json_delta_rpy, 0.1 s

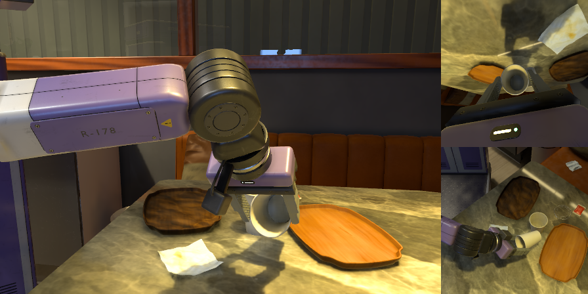R 775 482 93, -33 59 -74, -81 -57 -10, 67. Camera 1173 108 308, -80 56 -20, 57 82 0

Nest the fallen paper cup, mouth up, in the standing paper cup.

{"arm": {"position": {"x": 1.6, "y": -0.7, "z": 10.1}, "rotation": {"roll": -0.6, "pitch": -3.1, "yaw": 2.9}, "grip": 0.60}}
